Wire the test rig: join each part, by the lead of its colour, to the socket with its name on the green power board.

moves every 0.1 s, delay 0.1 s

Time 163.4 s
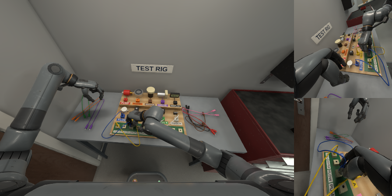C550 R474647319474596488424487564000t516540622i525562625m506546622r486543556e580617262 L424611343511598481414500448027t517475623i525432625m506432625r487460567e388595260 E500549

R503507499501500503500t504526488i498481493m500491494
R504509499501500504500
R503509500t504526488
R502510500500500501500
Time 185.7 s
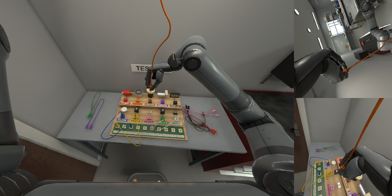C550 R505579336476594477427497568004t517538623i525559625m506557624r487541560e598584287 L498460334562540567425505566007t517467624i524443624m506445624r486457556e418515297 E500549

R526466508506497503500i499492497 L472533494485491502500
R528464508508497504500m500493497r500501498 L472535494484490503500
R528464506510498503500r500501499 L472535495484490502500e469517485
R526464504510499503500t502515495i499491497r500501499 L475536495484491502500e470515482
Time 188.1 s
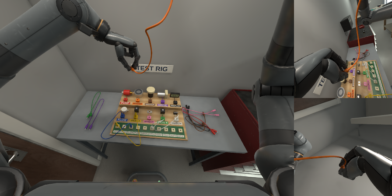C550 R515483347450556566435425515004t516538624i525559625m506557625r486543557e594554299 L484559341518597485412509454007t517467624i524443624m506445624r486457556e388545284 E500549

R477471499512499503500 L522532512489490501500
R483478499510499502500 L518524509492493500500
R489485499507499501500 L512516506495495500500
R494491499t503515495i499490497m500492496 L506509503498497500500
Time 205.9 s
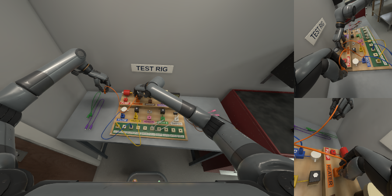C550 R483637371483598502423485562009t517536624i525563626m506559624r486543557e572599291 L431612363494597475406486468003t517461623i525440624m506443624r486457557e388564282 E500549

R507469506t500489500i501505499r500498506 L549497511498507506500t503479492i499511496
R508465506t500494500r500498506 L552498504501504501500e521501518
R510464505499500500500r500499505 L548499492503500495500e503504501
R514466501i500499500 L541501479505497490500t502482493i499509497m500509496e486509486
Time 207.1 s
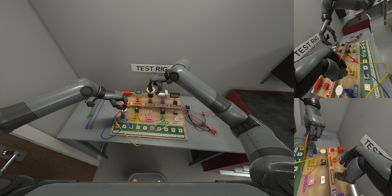C550 R510612359485598488422496563027t517525624i525568625m506568624r487540567e594590286 L462620333519597488412512454002t517460623i525440625m506443625r486457557e376565260 E500549

R507500494497500499500 L494530472499495498500
L498536487499497499500
R500501501 L500539496
L500537500
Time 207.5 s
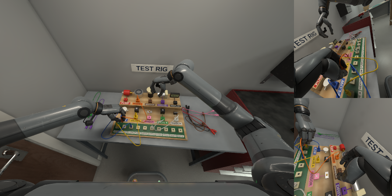C550 R514611355487598485422500563027t517525624i525568625m506568624r487540567e597590284 L459633320523597490416515447002t517460623i525440625m506443625r486457557e373562250 E500549

L500528500
L500520499
L500513500501500501500
L500509500
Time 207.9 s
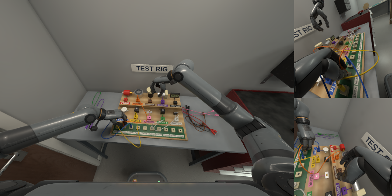C550 R514611355487598484422500563027t517525624i525568625m506568624r487540567e597590284 L459646320523597490416514447002t517460623i525440625m506443625r486457557e374570250 E500549

L500506500
L499505500
hold
L500503499
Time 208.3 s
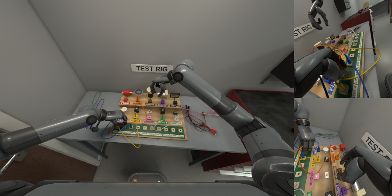C550 R514611355487598484422500563027t517525624i525568625m506568624r487540567e597590284 L459648320522597491416514447002t517460623i525440625m506443625r486457557e375572250 E500549

hold
hold
hold
L499505497503500499500
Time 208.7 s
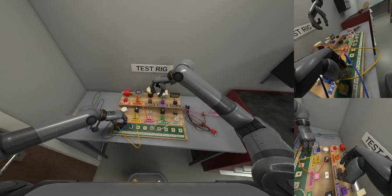C550 R514611355487598484422500563027t517525624i525568625m506568624r487540567e597590284 L459648320522597491416514447002t517460623i525440625m506443625r486457557e375572251 E500549

L498506496506500498500
L498507495505500498500
L498508496
L498509497500500500500
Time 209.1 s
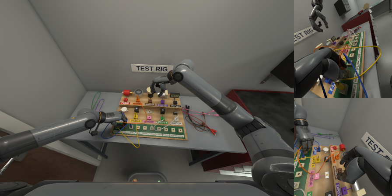C550 R514611355487598484422500563027t517525624i525568625m506568624r487540567e597590284 L459649320525597498417520448002t517460623i525440625m506443625r486457557e374572248 E500549

L498509497
L498509497
L498511497
L498513497
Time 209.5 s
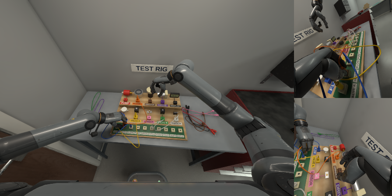C550 R514611355487598484422500563027t517525624i525568625m506568624r487540567e597590284 L459650320525597499417521449002t517459623i525439625m506443625r486457557e374572248 E500549

L498514497
L500500501500500500500
hold
hold
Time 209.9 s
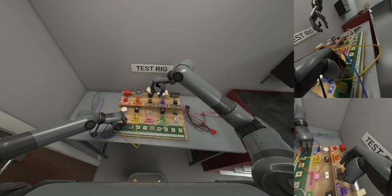C550 R514611355487598484422500563027t517525624i525568625m506568624r487540567e597590284 L459650320525597500417521449001t517458622i525438625m506443625r486457557e374572247 E500549

hold
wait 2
L500499501
L500498501
L500497501
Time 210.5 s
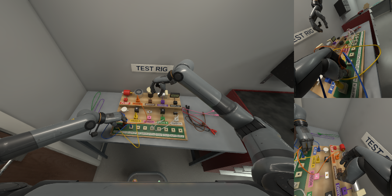C550 R514611355487598484422500563027t517525624i525568625m506568624r487540567e597590284 L459650320525597499417521449001t517458623i525438625m506443625r486457557e374572247 E500549

hold
hold
R500499500t500497500i500503500m500503500
R501498500t500495500i500505500m500505500 Lt501488495i499510497m500506496r500501502
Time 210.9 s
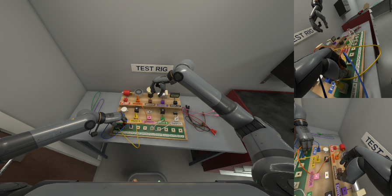C550 R514611355487598484422500563027t517525624i525568625m506568624r487540567e597589283 L459649320525597499417521449001t517458623i525438625m506444625r486457557e374572247 E500549

R501497500500500501500 Lt500502499i500502498m500497498r500502506
R501497500 Lt499512501i500497499m500491500r500501506
R502498501 L500494501t499513501i500496500m500490501r500501506
R502498501 L498489501t499513501i500496500m500491501r500501505
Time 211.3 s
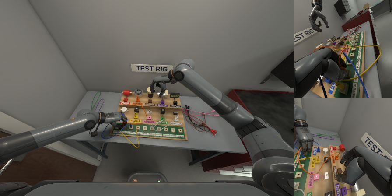C550 R514610355486598484422499563036t517520624i526573625m506573624r487540567e597589284 L459649320525597499417521449007t517463623i525437624m506441623r487459561e374572247 E500549

R501498501499500501500 L496481503t500509500i500498500m500497500
R500497500 L495473505t500506500r500500502
R501497500 L494466507m500501500
R501497500 L494462508t500501500
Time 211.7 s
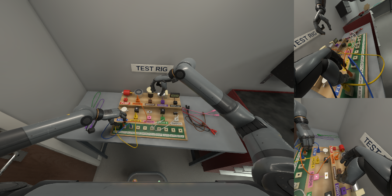C550 R515609355485597483422499563036t517520624i526573625m506573624r487540567e597589284 L458641322525597500417521449025t517475623i525434624m506433624r487460566e373566247 E500549

R502496501500500501500 L495460507499500500500t500497500
R502494501 L496459507499499500500t500496500
R502493500499500501500 L497465514497497500500
R502492500499500501500 L496473522494494501500
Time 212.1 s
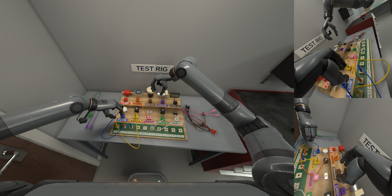C550 R515607356484597483422498563036t517520624i526573625m506573624r487540567e598588284 L455623325525597499417521448024t517474623i525434624m506434624r487460567e372555247 E500549

R502493501499501501500 L494483533491491502500
R502494501499501501500 L493491541490488503500
R502493502500500501500 L493495541490486504500
R502493501500500502500 L491495537491485505500
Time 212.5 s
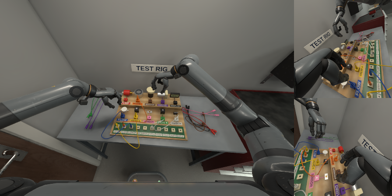C550 R516604356483597482423498564036t517520624i526573625m506573624r487540567e598587284 L453615338523597491424512436022t517472623i525434624m506434624r487460567e374559255 E500549

R502493500 L489495532492483505500e508502522
R502493499499500501500 L488495527493483504500
R502491499499500501500 L486495524495483504500
R501490499499501501500 L485497522496483504500
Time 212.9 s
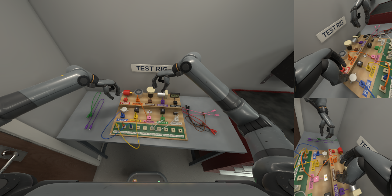C550 R517601356481596482423497564036t517520624i526573625m506573624r487540567e598587285 L448613352520596482442497419022t517472623i525434624m506434624r487460567e377561265 E500549

R501490499 L484499518496482504500
R501490499499501501500 L485500515496482504500
R502490499 L485501512497482505500
R502490499499500501500 L484504510497482505500
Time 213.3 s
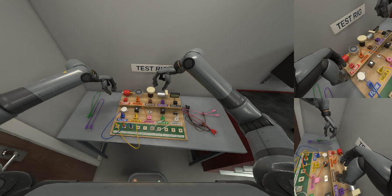C550 R517597356479596481424496565036t517520624i526573625m506573624r487540567e599585285 L441612360520596481466489407022t517472623i525434624m506434624r487460567e379561268 E500549

R501490499498500501500 L483506508497482504500
R501490499498501500500 L483507506497482504500
R501490499499501500500 L482508503498482504500
R501490498499501501500 L483510501498482504500
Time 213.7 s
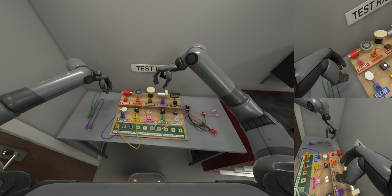C550 R518592355478595479424497565036t517520624i526573625m506573624r487540567e599584286 L434614364518597481494482402022t517472623i525434624m506434624r487460567e379562269 E500549

R501491497 L482511499498482504500
R501492498 L482511499498482504500
R501493498499501500500 L482512497498482505500
R500493498 L481513495499482505500
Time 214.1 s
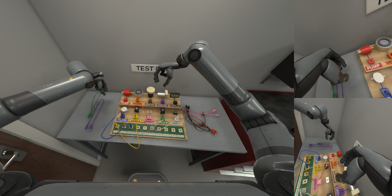C550 R518589354477595478425497566036t517520624i526573625m506573624r487540567e599583286 L426619364518597483522480405022t517472623i525434624m506434624r487460567e379563268 E500549

R499493498 L481513493499482504500
R500493498499501500500 L481512492499482504500
R500493498 L481513491499482504500e499499498
R500493498 L482513489499482505500e499501497
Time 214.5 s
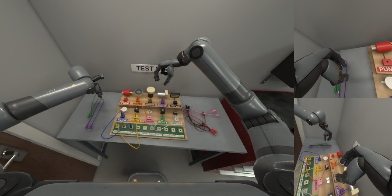C550 R518585353477595477426498567036t517520624i526573625m506573624r487540567e599581287 L418624362516598486549480415022t517472623i525434624m506434624r487460567e378564267 E500549

R500493498500501500500 L482513488500482505500e499504496
R500493498499501500500 L482514487500482504500e498504494
R500494498 L480514486500482505500e498502495
R500496498 L480513485500482505500
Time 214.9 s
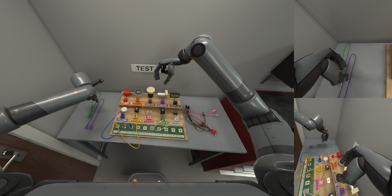C550 R518583353476594476427499568036t517520624i526573625m506573624r487540567e600580287 L409630357513599490571484432022t517472623i525434624m506434624r487460567e378565264 E500549

R500497499 L480513484501482505500
R500497499500501500500 L480513483501482505500
R500497499 L480513482502482505500
R500498499 L480512481502483504500
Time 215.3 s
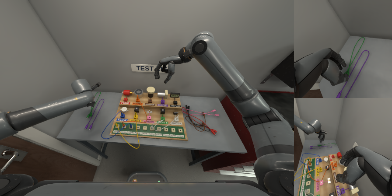C550 R518581352476594476427499569036t517520624i526573625m506573624r487540567e600579288 L400636350508600494588490454022t517472623i525434624m506434624r487460567e377566262 E500549

R500498499 L480511480502483504500
R500497499 L482509482502484504500
R500497499499500500500 L487508486502488503500
R500498499 L492505491501493502500
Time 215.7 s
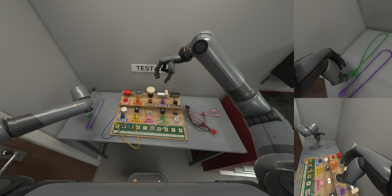C550 R518580352476594477427499569036t517520624i526573625m506573624r487540567e600579288 L391641342502600499597497478022t517472623i525434624m506434624r487460567e376567258 E500549

R500499499 L496502496500497502500
L499500498500499501500
R500500500500501500500 L500500500
L500500500
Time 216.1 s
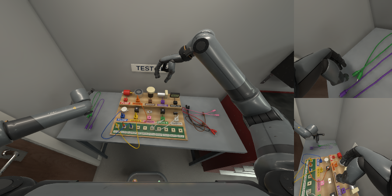C550 R518579351476594476427499569036t517520624i526573625m506573624r487540567e600579288 L389642339500600500599500484022t517472623i525434624m506434624r487460567e375567257 E500549

hold
L500501500
L499505501
L498511503500499500500
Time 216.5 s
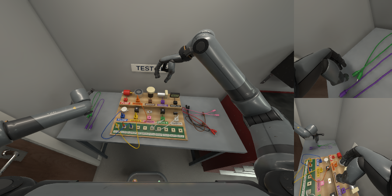C550 R518579351476594476428499569036t517520624i526573625m506573624r487540567e600579288 L389643340500600500599500485022t517472623i525434624m506434624r487460567e375567257 E500549

L496519505
L495523507500498500500
L496522506
L498518503
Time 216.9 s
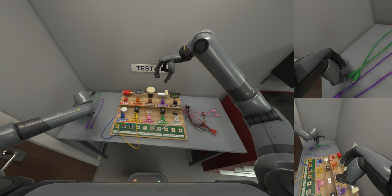C550 R518579351476594476428499569036t517520624i526573625m506573624r487540567e600579288 L387651342500600500599500487022t517472623i525434624m506434624r487460567e377572259 E500549

L499512501
L500507500e502501503
L500504502
L501502504
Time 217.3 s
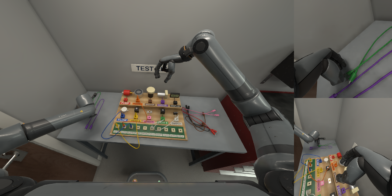C550 R518580351476594476428499569036t517520624i526573625m506573624r487540567e600579288 L387656342500600500599500487022t517472623i525434624m506434624r487460567e379576261 E500549

R500500500 L501502506
L501502506
L500502501
L500502496
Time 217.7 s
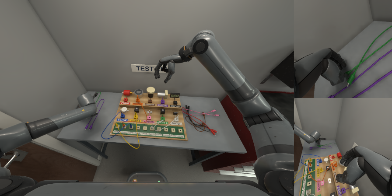C550 R518580351476594476428499569036t517520624i526573625m506573624r487540567e600579288 L387657345500600500599500487022t517472623i525434624m506434624r487460567e380577262 E500549

L499502494
L499502494
L499502497
L500502501
